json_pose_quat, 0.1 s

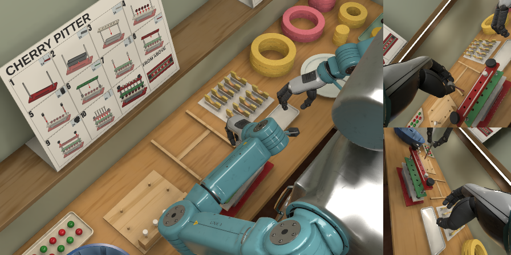R 323 -308 202, 5 5 -100, 78 62 7, 37, tips 15 21 124, 24 73 125, 7 73 125. L 350 -60 257, 7 -2 -100, -96 28 -7, 6, tips 15 -35 124, 24 -56 125, 7 -55 125. Base. Camera -44 588 1383, 38 -44 -82, -76 -65 0
{"right": {"position": [0.323, -0.308, 0.202], "rotation": [0.014, 0.437, 0.899, 0.034], "gripper": 0.037, "thumb": [0.015, 0.021, 0.124], "index": [0.024, 0.073, 0.125], "middle": [0.007, 0.073, 0.125]}, "left": {"position": [0.350, -0.060, 0.257], "rotation": [0.020, -0.601, 0.799, -0.030], "gripper": 0.006, "thumb": [0.015, -0.035, 0.124], "index": [0.024, -0.056, 0.125], "middle": [0.007, -0.055, 0.125]}, "base": [0.000, 0.000, 0.000]}

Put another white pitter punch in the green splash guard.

{"right": {"position": [0.324, -0.308, 0.202], "middle": [0.006, 0.073, 0.125]}, "left": {"position": [0.337, -0.101, 0.261], "gripper": 0.000, "thumb": [0.016, -0.049, 0.119], "index": [0.022, -0.048, 0.123], "middle": [0.006, -0.049, 0.122]}}
